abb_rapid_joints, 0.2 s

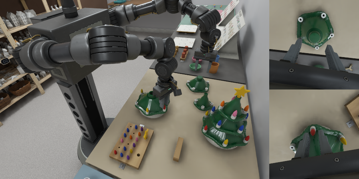R joints 105 -4 -116 82 -65 18 16, 536 -2 922, 0 0 -100, -34 -94 0, 21. L joints 107 27 -126 69 -69 24 -137, 632 339 947, 0 0 -100, -100 -2 0, 56. Torso joints 719. Base. Camera 723 -514 1460, -44 64 -63, 86 51 -8
T_ROB_R: MoveAbsJ [104.7,-3.9,-115.9,81.6,-65.4,18.1,16.2], vmax, fine, tool0;
T_ROB_R: g_MoveTo 21.3;
T_ROB_L: MoveAbsJ [107.4,27.2,-126.1,69.1,-69.1,24.0,-137.3], vmax, fine, tool0;
T_ROB_L: g_MoveTo 56.0;
Set_torso [718.7];
Set_base [0.0,0.0,0.0];

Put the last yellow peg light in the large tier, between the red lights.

T_ROB_R: MoveAbsJ [109.9,1.6,-116.0,89.4,-64.8,19.9,8.3], vmax, fine, tool0;
T_ROB_L: MoveAbsJ [107.3,27.1,-126.0,69.2,-69.1,23.9,-137.2], vmax, fine, tool0;
Set_base [0.1,0.0,0.0];
